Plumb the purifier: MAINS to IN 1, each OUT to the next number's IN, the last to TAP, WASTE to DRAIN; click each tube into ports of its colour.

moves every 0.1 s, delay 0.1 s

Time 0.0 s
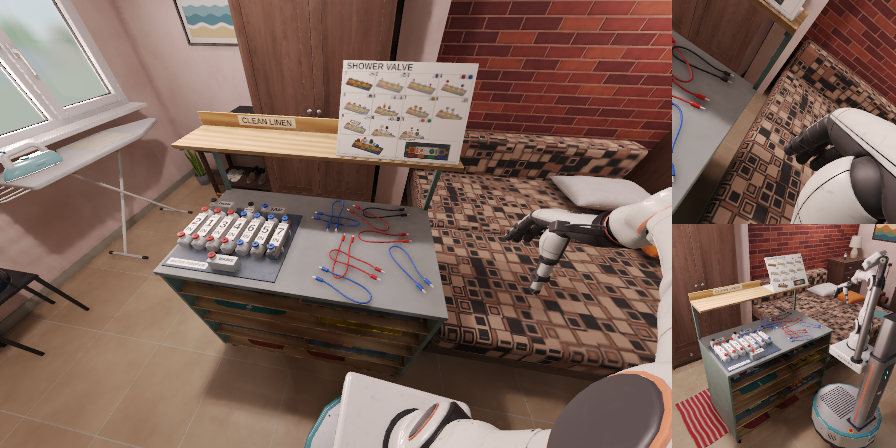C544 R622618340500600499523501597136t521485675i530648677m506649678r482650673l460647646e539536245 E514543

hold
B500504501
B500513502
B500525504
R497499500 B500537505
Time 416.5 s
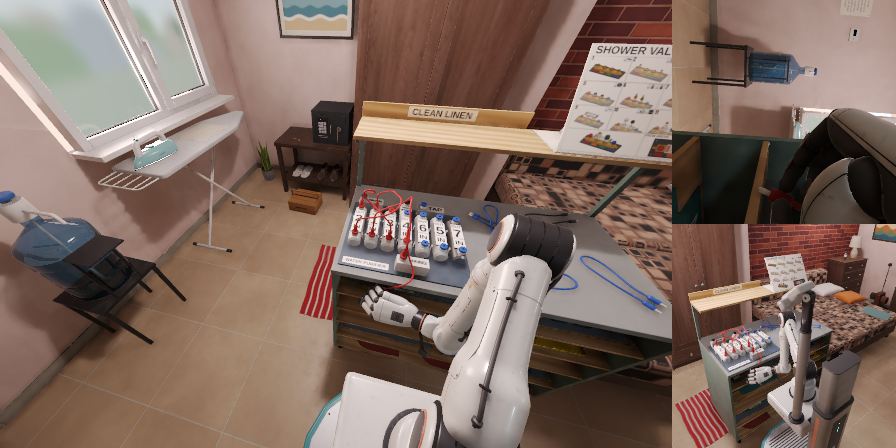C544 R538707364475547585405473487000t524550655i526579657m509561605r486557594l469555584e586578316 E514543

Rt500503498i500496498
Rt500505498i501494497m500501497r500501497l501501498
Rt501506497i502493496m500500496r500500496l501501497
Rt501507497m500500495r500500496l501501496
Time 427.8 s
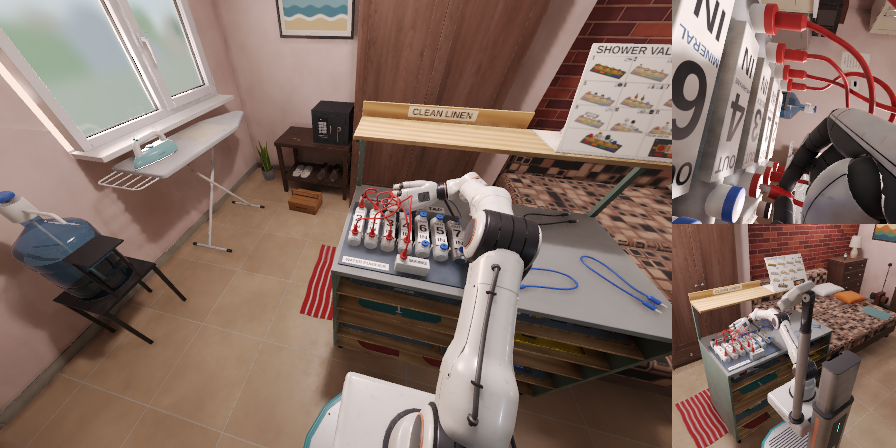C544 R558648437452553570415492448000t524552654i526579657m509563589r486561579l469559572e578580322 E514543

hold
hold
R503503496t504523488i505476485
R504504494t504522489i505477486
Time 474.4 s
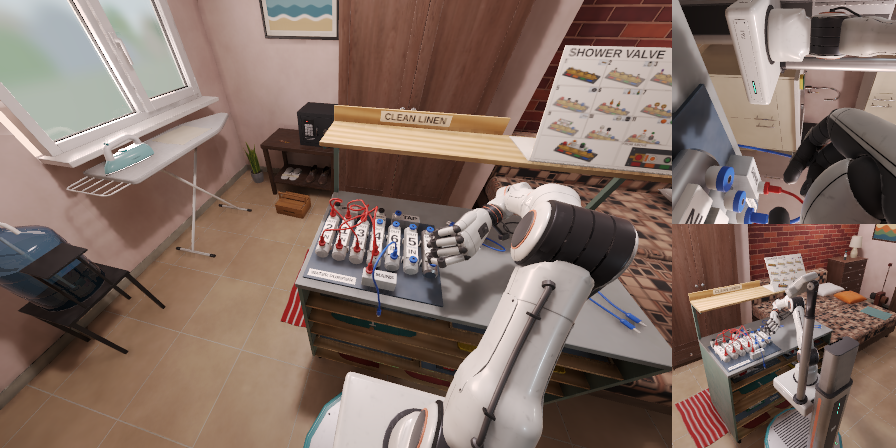C544 R573641366423559525462488408016t524540655i524594656m508562605r486557594l469556585e582561303 E514543

B500434501
B500432501
B501431501
B501434501
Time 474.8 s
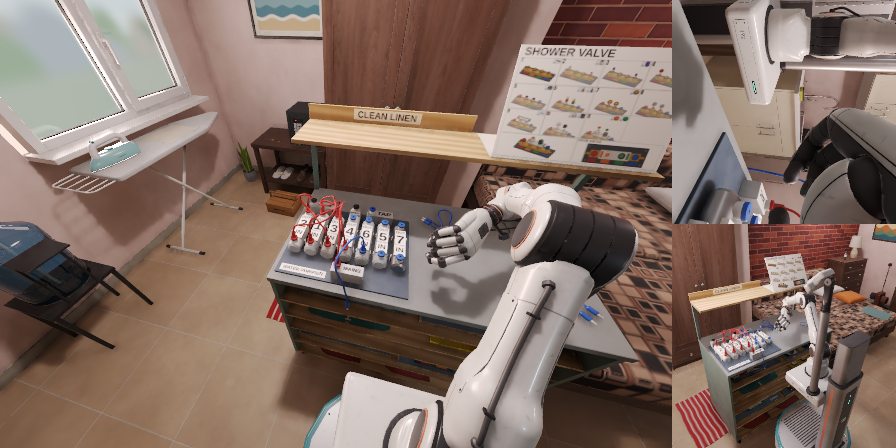C544 R573641366423558525462488408016t524540655i524594656m508562605r486557594l469556585e585561303 E514543

B500436501
B500440501
B500446501
B500454500
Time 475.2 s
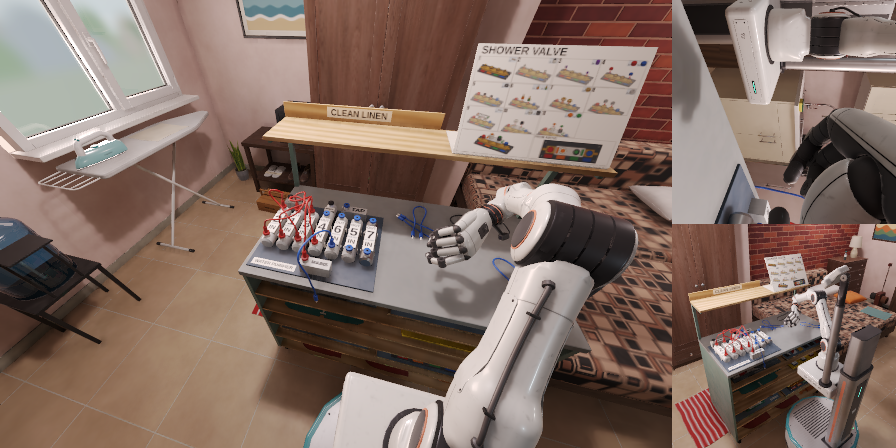C544 R573641366423558525462488408016t524540655i524594656m508562605r486557594l469556585e581561304 E514543

B500463500
B500473500
B501483501
B500493500
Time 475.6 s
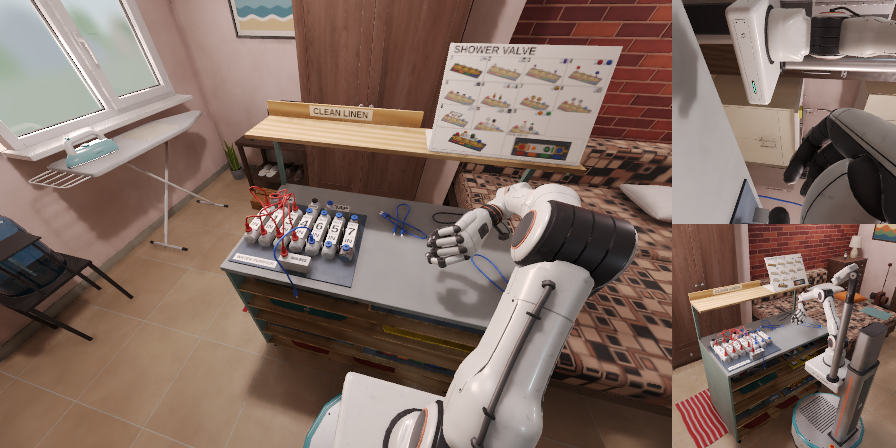C544 R573641366422558525462488408016t524540655i524594656m508562605r486557594l469556585e581561303 E514543

hold
hold
hold
hold
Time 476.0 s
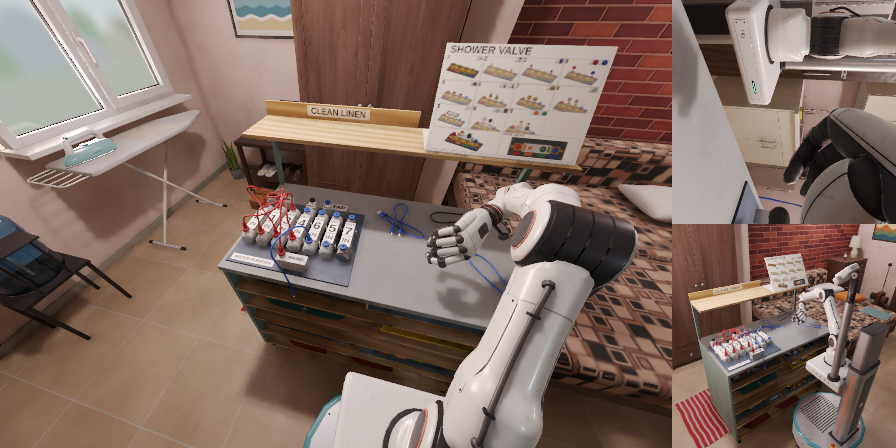C544 R573641366423558525462488408016t524540655i524594656m508562605r486557594l469556585e581561303 E514543

R502494494499501499500t500502500i500497500
R505490486498502497500t500501500i500499500
R512493474496502494500t500504498i500496498m500500498r500500498l501500498
R518502465493503491500t500502500i500497500m500500501r500499500l501500500
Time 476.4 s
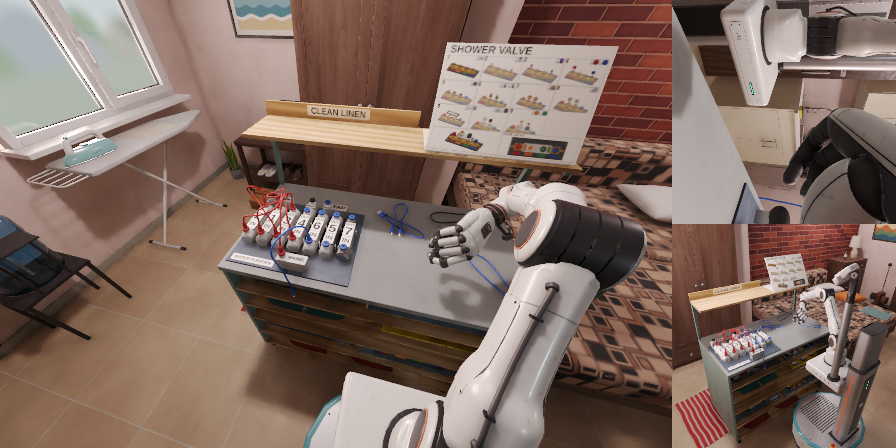C544 R574639364424560525460488409014t524541655i524592657m508562605r486557594l469556585e581559301 E514543

R525508462490505489500t500502499i500496499m500500499r500500499l501500499
R530511462489506486500t500499501i500499501m500500502r500500501l500500501
R535513467488507485500t500501500i500498500m500501500
R537513473487507484500t501505499i501494498m500501497r500501497l500501497
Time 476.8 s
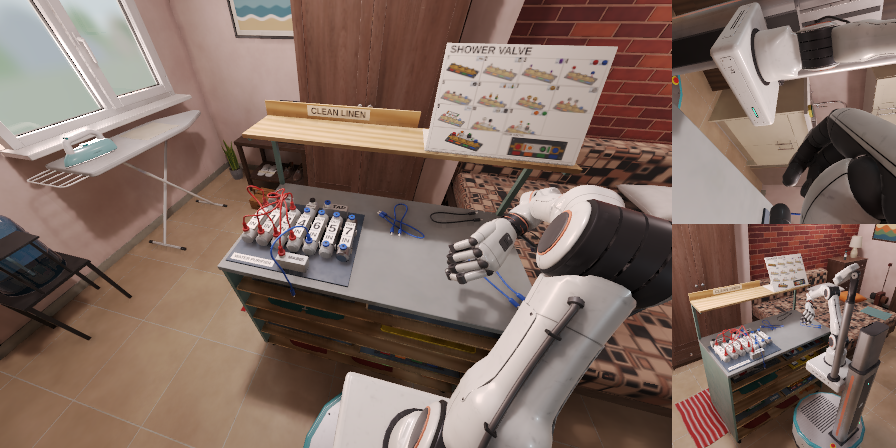C544 R587643347439577521450484415011t524543654i525590656m509561604r486557593l470556584e581552291 E514543

R539513478486507483500t500501500i500498500m500501501r499500500l501500500
R540513481486507483500i500501501m500500502r500500501l500500501
R541513483486507483500
R540513485486507482500i500501500
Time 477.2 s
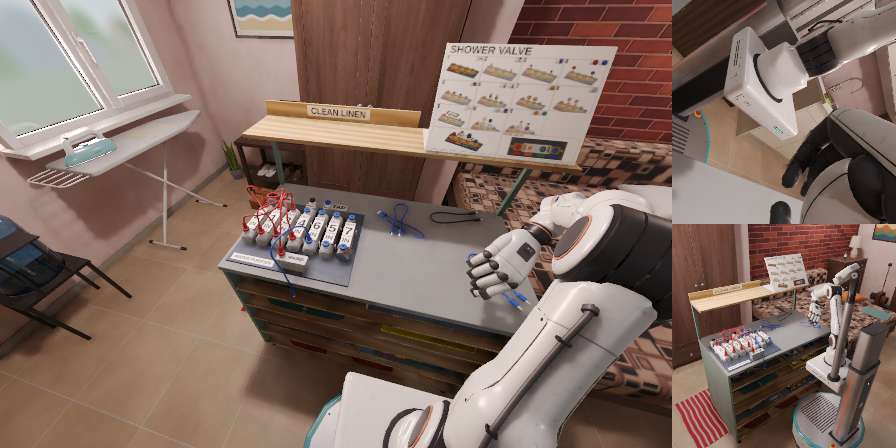C544 R604649338458590512438482424009t525545654i525588656m509562604r486557593l470556584e583553290 E514543

R541513488487508482500
R543514490487508482500
R545514493487507482500
R545514497488507483500
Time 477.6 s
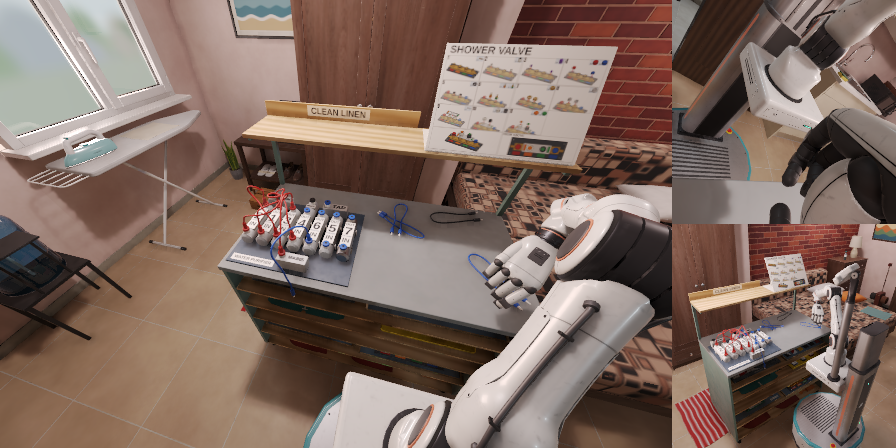C544 R625656332486599494424485437010t524544654i525590657m509562605r486557594l469556585e590559294 E514543

R546513504488507483500
R545513511489506484500
R539512518491505487500
R533512520493504489500
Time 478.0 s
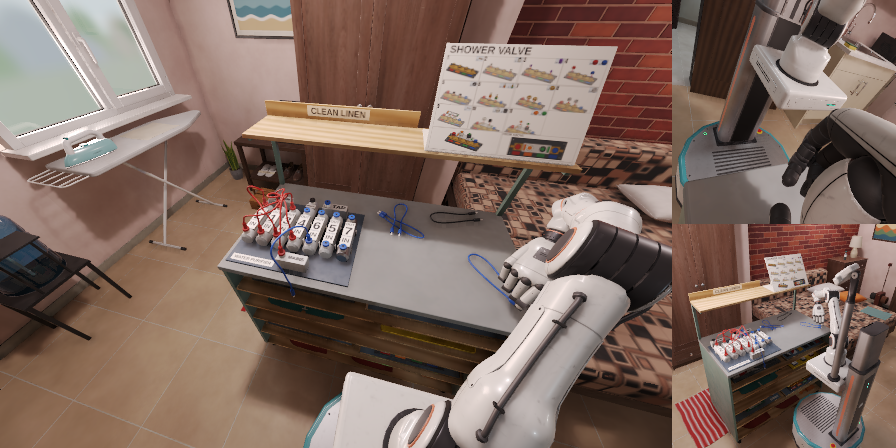C544 R644661333504598479417492446010t524544654i525590657m509562605r486557594l470556585e596569300 E514543

R523512519495502492500
R514512517497501494500
R507511515499500496500
R503509512
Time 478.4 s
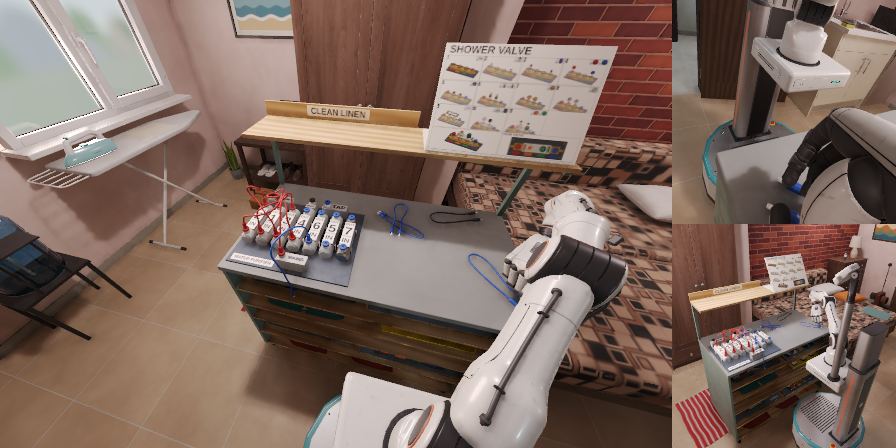C544 R655667341514594469413497451010t524544654i525590657m509562605r486557594l470556585e603587309 E514543

R501505507
R500501502
hold
hold
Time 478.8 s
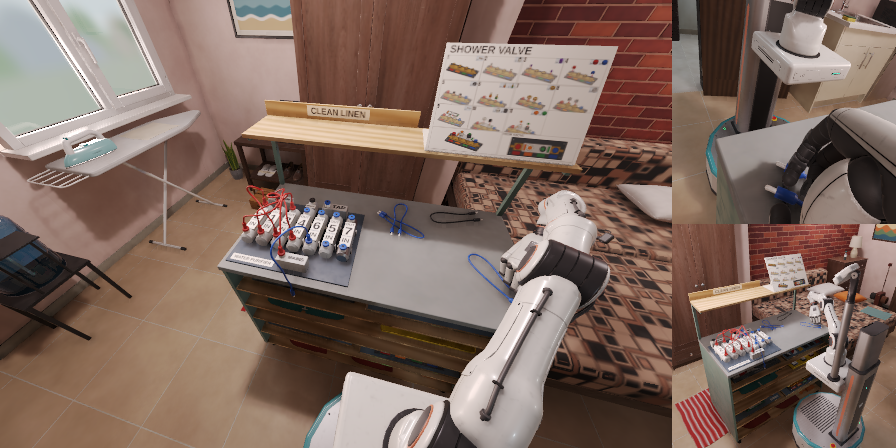C544 R656669343515594469413498450010t524544654i525590657m509562605r486557594l470556585e603590310 E514543

hold
hold
R498499500
hold
hold
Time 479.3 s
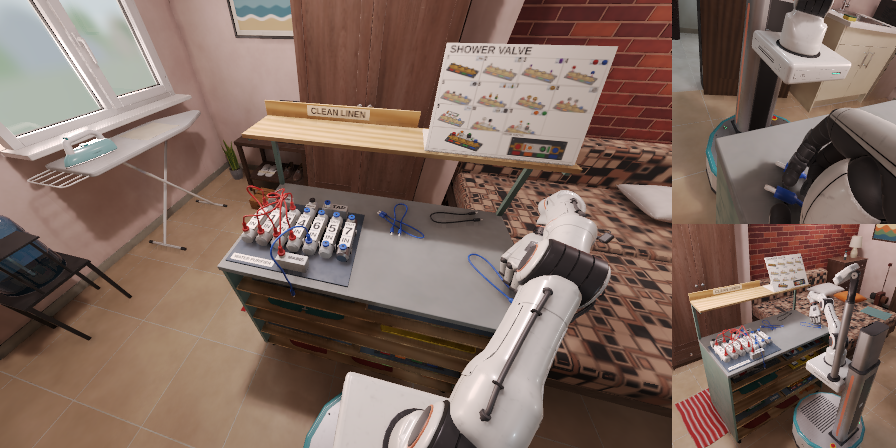C544 R656669344516594470413498450010t524544654i525590657m509562605r486557594l470556585e603589310 E514543

hold
R493503499500501500500
R487507498
R489508499
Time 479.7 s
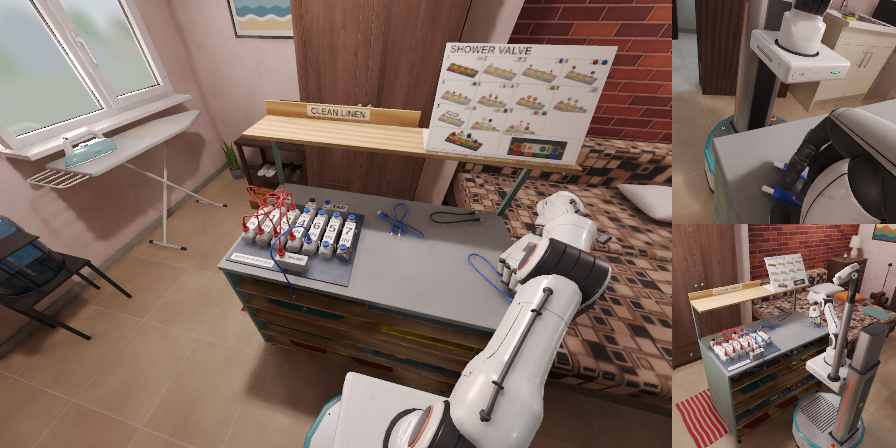C544 R653671343515594469413498451010t524544654i525590657m509562605r486557594l470556585e602587310 E514543

R494506499
R497503499
Ri499501501
Ri499502501
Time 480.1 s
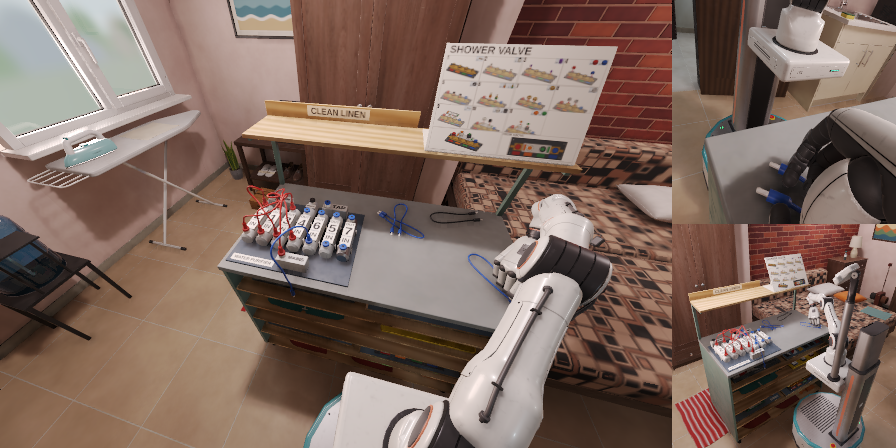C544 R652672343515594469413498451009t524544654i525588656m509562605r486557594l470556585e601587310 E514543

hold
R499502500
R500504500
R500506500i499502502
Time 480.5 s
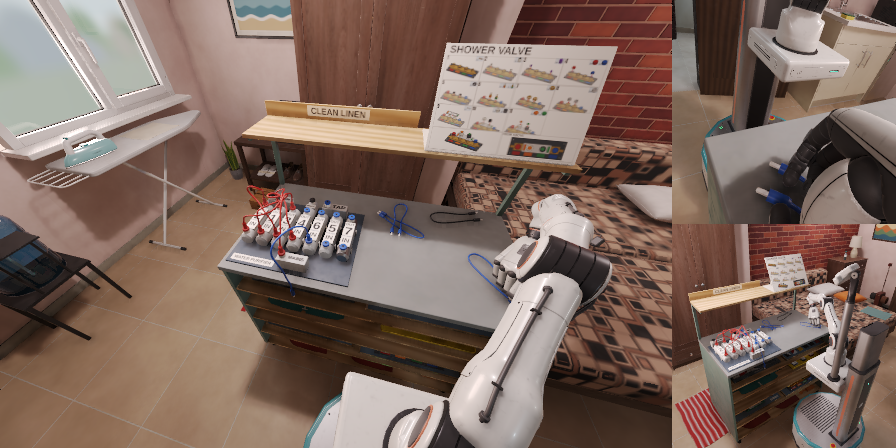C544 R652673343515594469413498451010t524544654i525589656m509562605r486557594l470556585e601587310 E514543

R499499499
hold
Ri499503502
Ri499502501
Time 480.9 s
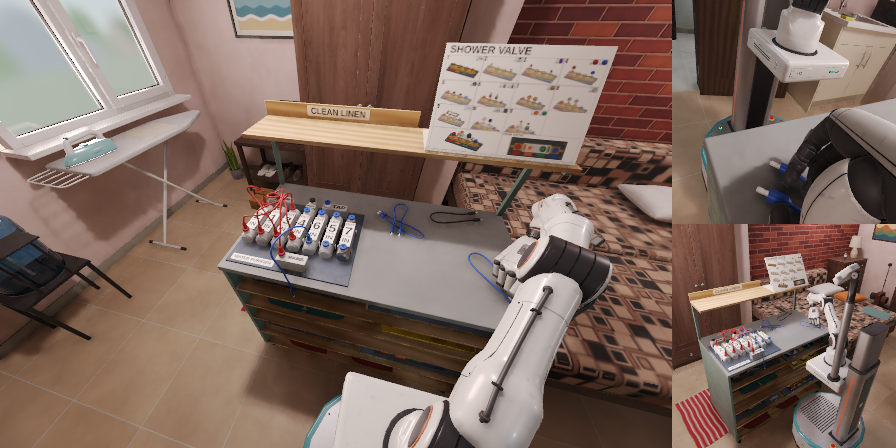C544 R652672343515594469413498451010t524544654i525590657m509562605r486557594l470556585e601587310 E514543

hold
hold
R498490503t500497500i499504500
R497480505t499491500i498510500
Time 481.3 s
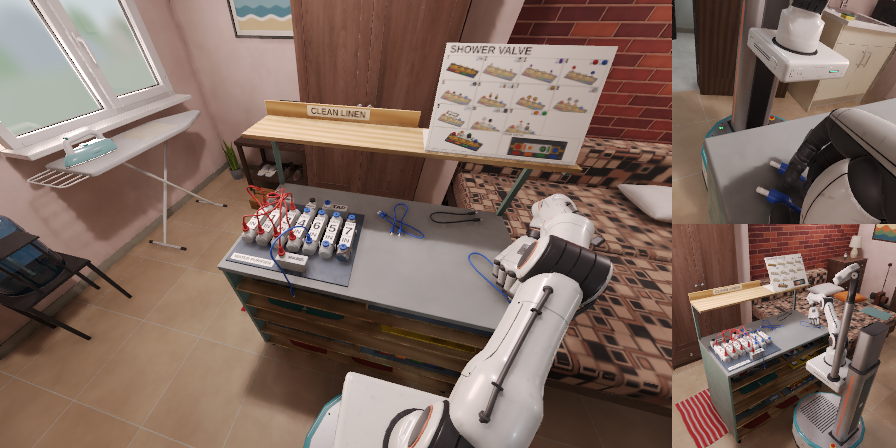C544 R652672343515594469413498451011t524544654i524591657m509562605r486557594l470556585e601586310 E514543

R502472502501500498500t498486504i498513503
R509473497501500497500t495485513i497514513
R512484498501500497500t498487518i499508515
R511500502501500498500t499492514
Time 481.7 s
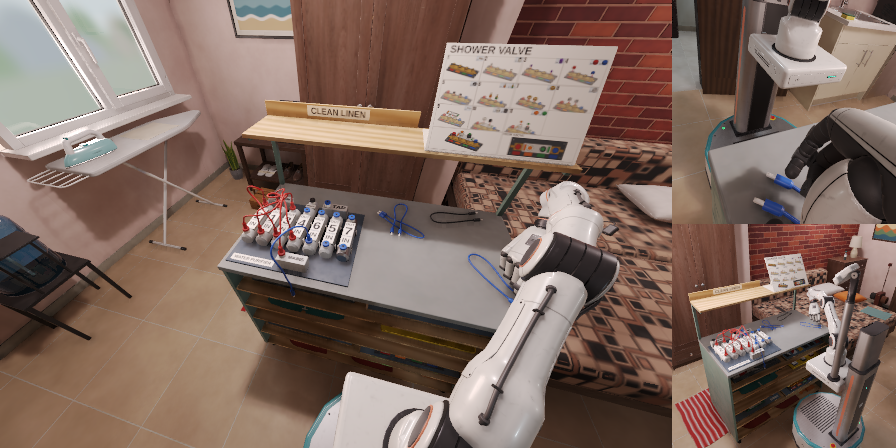C544 R655661344518594471413501451038t521526667i521609670m509562605r486557594l470556585e601584309 E514543

R507509506t501497507i500503506
R504509507t500497503
R501505505t500500501
R500501502t500501499
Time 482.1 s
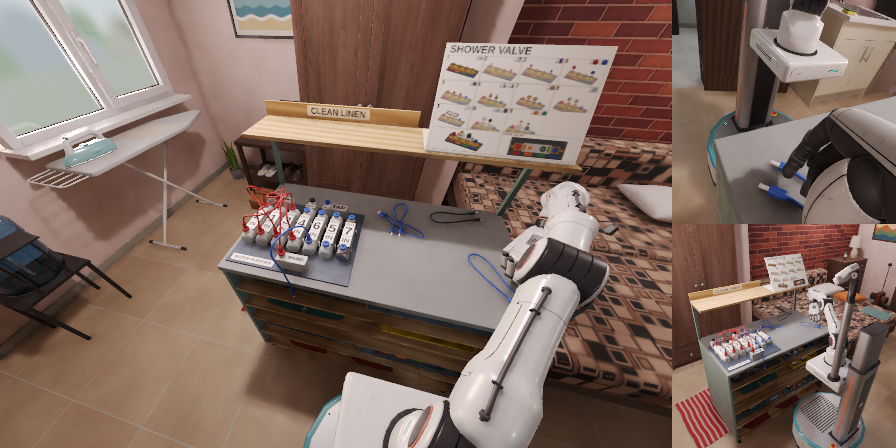C544 R657665347518594471413502451044t521521675i521612676m509562605r486557594l470556585e602589311 E514543

Rt500501499
Rt500499500
hold
R500502499500499500500t499499501
R500505499t499500500
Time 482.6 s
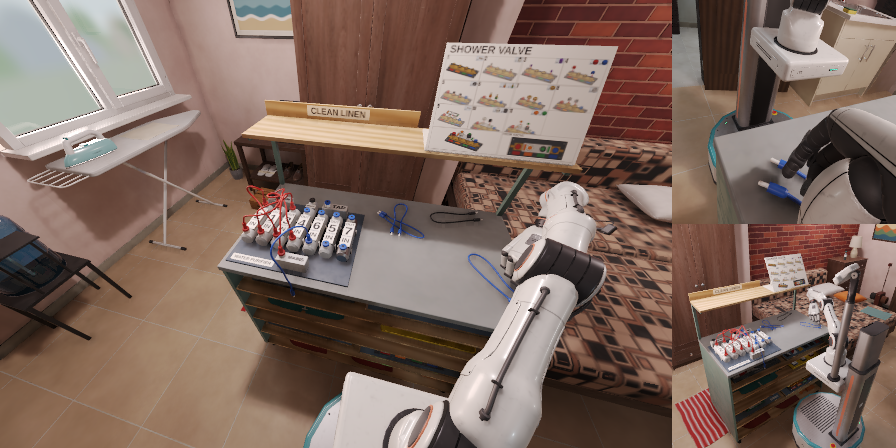C544 R657665347519594471413502451044t521522674i521612676m509562605r486557594l470556585e602590311 E514543

R500506500500499500500
R500505499
R499503499
hold
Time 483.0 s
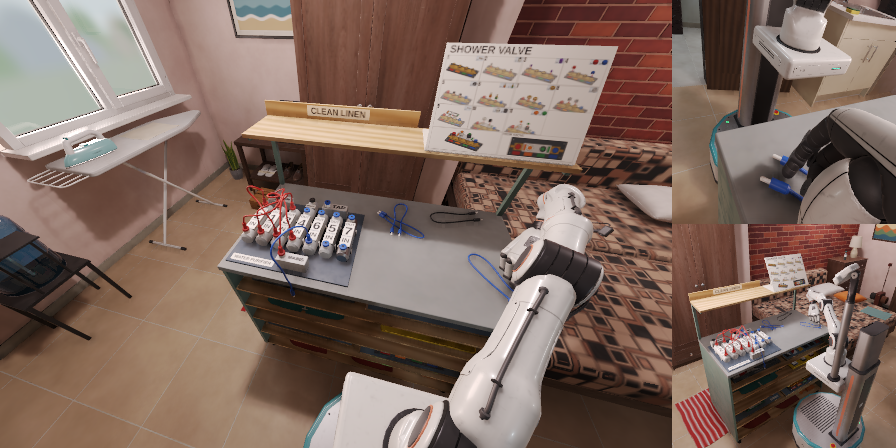C544 R657668347519594471414502450044t520522675i521612676m509562605r486557594l470556585e603591312 E514543

hold
hold
R499500499
R499503499
R499504499
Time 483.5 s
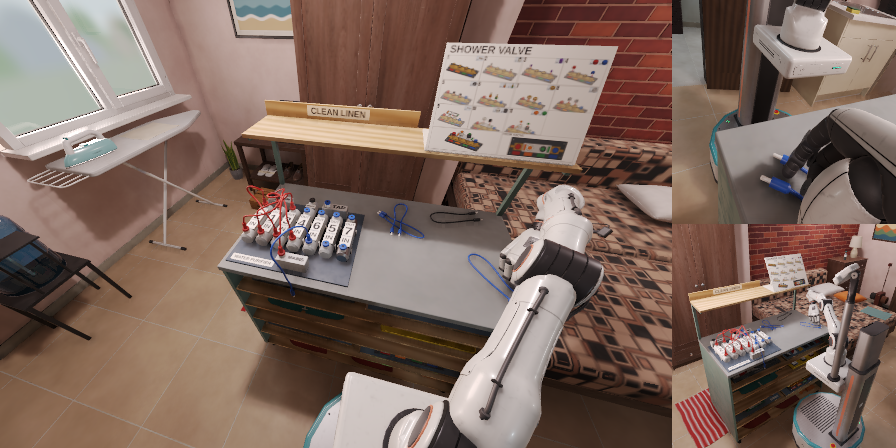C544 R657668347519594471414502449044t520522674i521612676m509562605r486557594l470556585e603591312 E514543

R500504499
R499499499
R500499499
hold
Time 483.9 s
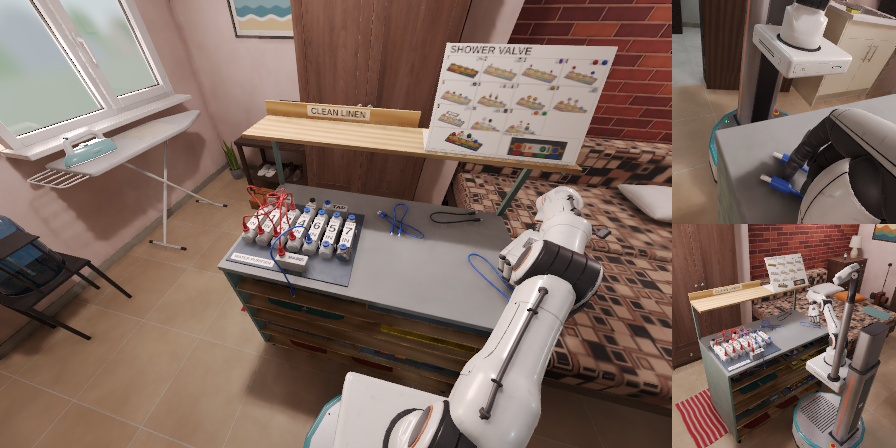C544 R657669347519594471414502450044t520522674i521612676m509562605r486557594l470556585e603591312 E514543

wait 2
Ri500499499
R499499499
R497499498
R494498497
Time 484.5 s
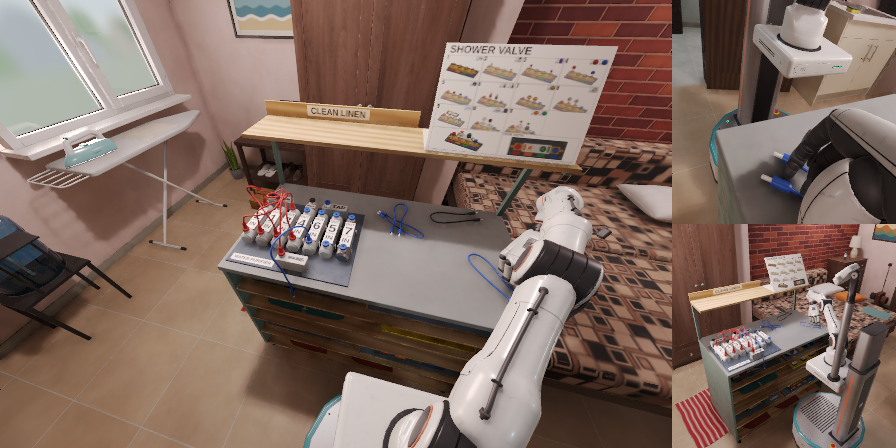C544 R657669347519594471414502450043t520522674i521611675m509562605r486557594l470556585e603591312 E514543

R491497495i500500501
R488498493
R487499493
R487499493t501500500
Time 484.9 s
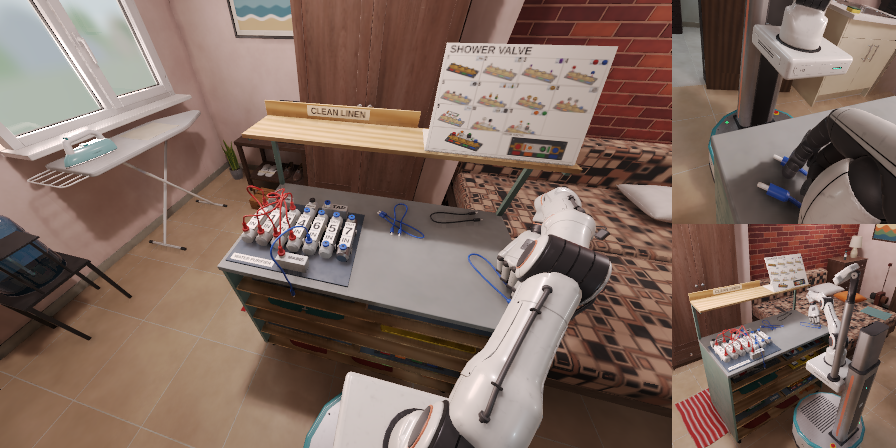C544 R653669345519594471414502449043t520522674i521611676m509562605r486557594l470556585e600583310 E514543

R487499492500500500500
R488498493i500501500
R493498495t499500500
R497499498
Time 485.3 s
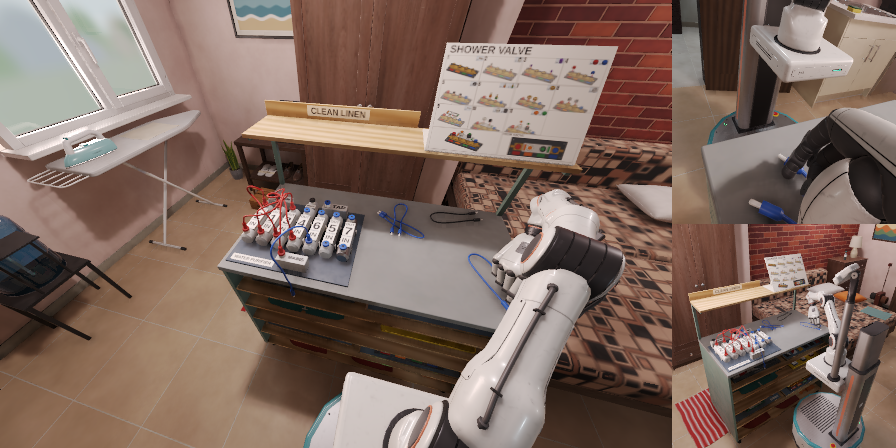C544 R649668342520594471414503449043t521522675i521611676m509562605r486557594l470556585e597578308 E514543

hold
hold
R500499499t501500500i500498496
R502499499t502504494i501492485
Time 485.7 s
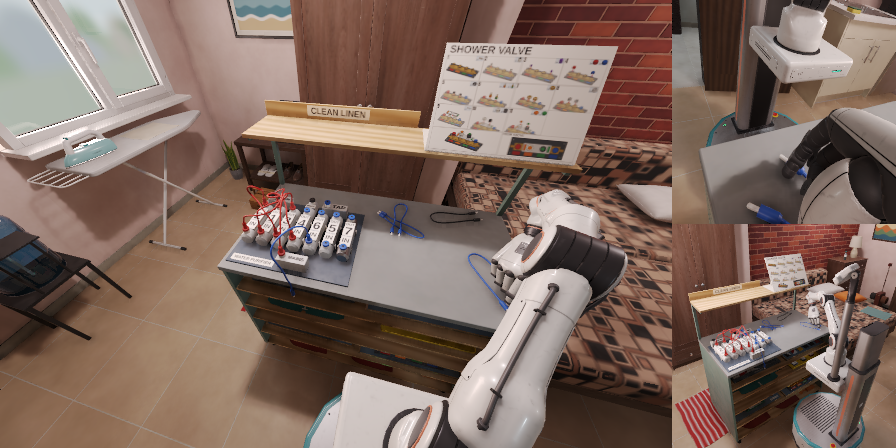C544 R649669342519594471414502449044t520522674i521612676m509562605r486557594l470556585e597578308 E514543

R504498500500500501500t502509486i502489481
R505498501499501502500t502509481i502490486
R506500501t501506486i502490495
R506501500499500501500t501508493i501494499
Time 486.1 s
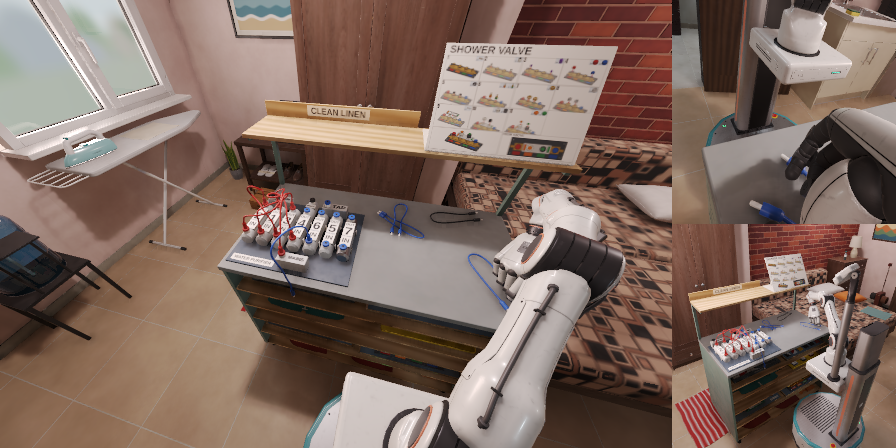C544 R650668343518594471414501450028t523531661i523599657m509562605r486557594l470556585e599580308 E514543

R504501500499500502500t501510499i501495500
R502502500t501508500i500496500
R500504500t501505500i500496500
R499505500t500501500
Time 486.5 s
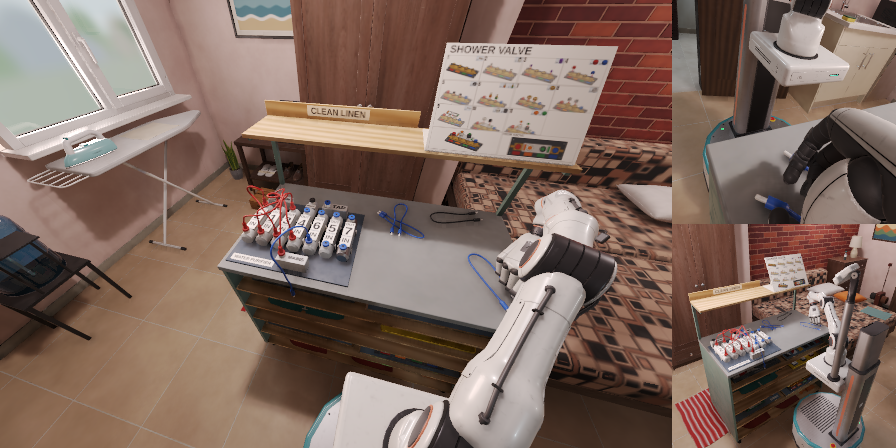C544 R652669343515594470413498450014t524541655i524592657m509562605r486557594l470556585e601585310 E514543

R499505500t500501500
R499504499t500497500
R499504499t500501499i501496499m500500499r500500499l501500499
R500504499t500501500i500499500m500500501r499500500l501500500
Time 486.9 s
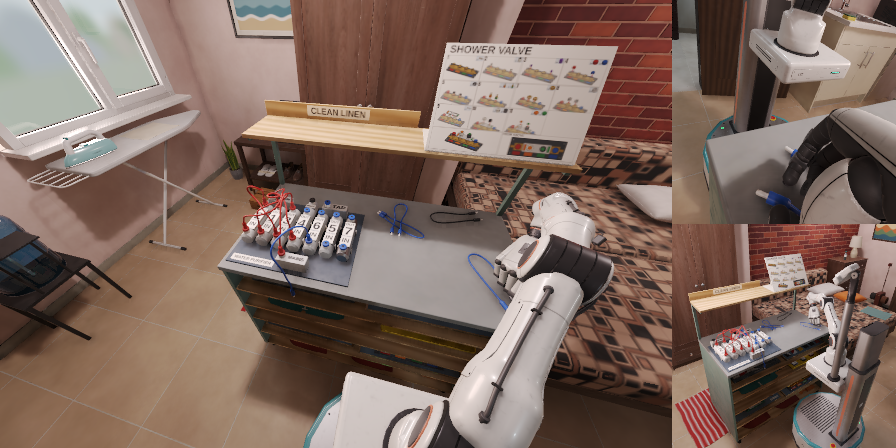C544 R652671343515594469413498450012t524542655i525590657m509562605r486557594l470556585e601586310 E514543

R500505499t500505499i500497499m500500499r500500499l500500499
R499505499t500501500i499501500m500500501r500500501l500500501
R499504499i500501500
R499503499
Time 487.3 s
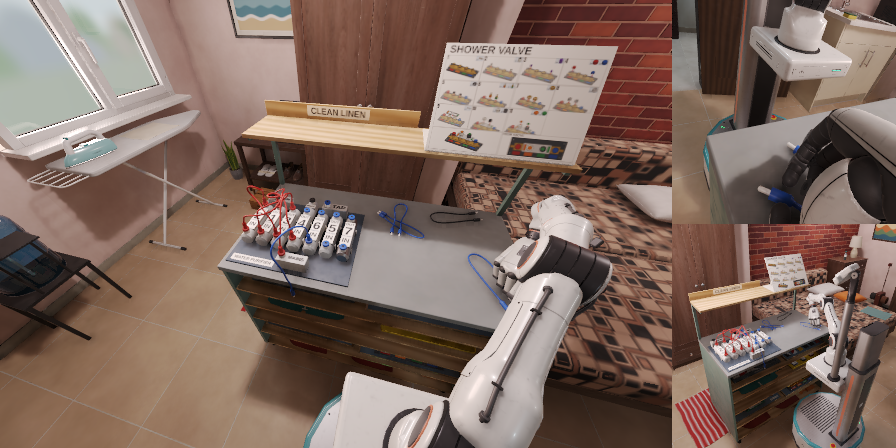C544 R652674343515594469413498450009t524544654i525589656m509561605r486557594l470556585e601587310 E514543

R499503499
R499499499
Rt500499501
hold
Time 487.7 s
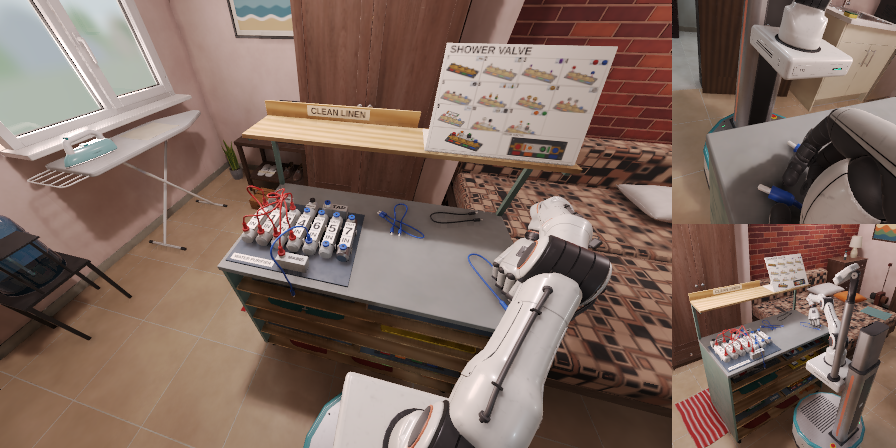C544 R652674343516594470413498450010t524544654i525590656m509561605r486557594l470556585e601587310 E514543

hold
Rt500500501
hold
Rt500502501i500498500
Rt500505500i500495500
hold
Ri501495500
Rt500502500i501495500
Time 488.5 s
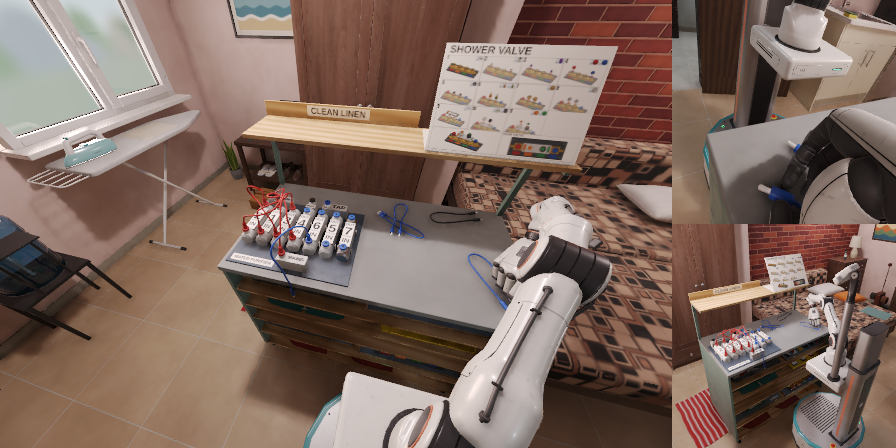C544 R652674343516594470413498450004t525548654i525586656m509561605r486557594l470556585e601587310 E514543

Rt500502500i501495500
Rt499503500i500495500
Rt500499500i499500500
R499500500t500502499i500497498m500501499r500500498l500500498
